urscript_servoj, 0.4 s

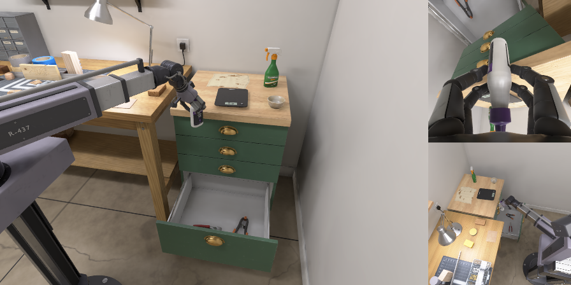R joints -59 83 96 0 -61 -90, 447 672 731, 25 42 -87, -86 50 0, 33, tips 19 -25 146, 18 24 146, -18 23 146, -18 -24 146. Torso joints 801. Camera 724 -313 1273, -16 80 -58, 98 19 0
servoj([-1.0376, 0.083, 0.096, 0.0002, -1.0561, -1.5780])
rq_move(188)
set_thumb([0.019, -0.025, 0.146])
set_index([0.018, 0.024, 0.146])
set_middle([-0.018, 0.023, 0.146])
set_ring([-0.018, -0.024, 0.146])
set_torso([0.801])

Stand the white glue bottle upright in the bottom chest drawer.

servoj([-1.0380, 0.082, 0.094, -0.0008, -1.0425, -1.5772])
rq_move(218)
set_thumb([0.018, -0.014, 0.143])
set_index([0.018, 0.008, 0.141])
set_middle([-0.018, 0.008, 0.141])
set_ring([-0.018, -0.009, 0.141])
set_torso([0.754])
